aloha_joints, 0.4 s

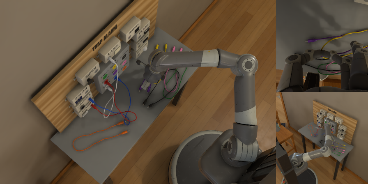R joints 49 64 94 98 142 -102 -21, 637 40 57, 13 1 -99, 21 -98 2, 0, tips 0 -12 159, 30 99 175, 0 7 161, -30 105 171. Torso joints 497. Base. Camera 234 574 1490, 26 -28 -92, -70 -71 3
[0.861, 1.120, 1.638, 1.705, 2.483, -1.781, -0.364, 0.00, 0.000, -0.012, 0.159, 0.030, 0.099, 0.175, 0.000, 0.007, 0.161, -0.030, 0.105, 0.171, 0.497, 0.000, 0.000, 0.000]

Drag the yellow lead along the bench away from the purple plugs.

[0.979, 1.008, 1.826, 1.860, 2.395, -1.661, -0.243, 0.00, 0.000, -0.007, 0.156, 0.030, 0.095, 0.176, 0.000, -0.004, 0.155, -0.030, 0.097, 0.176, 0.496, 0.000, 0.000, 0.000]
